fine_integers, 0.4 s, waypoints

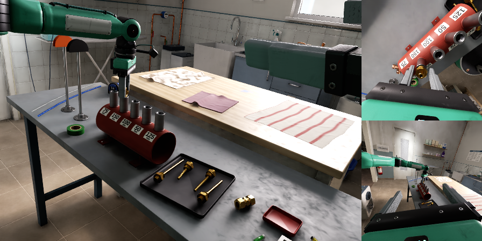R 480 -51 1282, 15 99 -7, 94 -12 33, 110. L 647 637 991, -1 0 -100, -66 -75 0, 39. Camera 247 -172 1291, 58 71 -40, 80 -60 11
48009,-5083,128211,-12087,-14601,-15107,11000,64703,63661,99097,29401,-11062,-100,3946

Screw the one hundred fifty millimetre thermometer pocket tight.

47978,-5117,128228,-12074,-14599,-15125,11000,64624,63699,99052,31156,4232,-74,3946
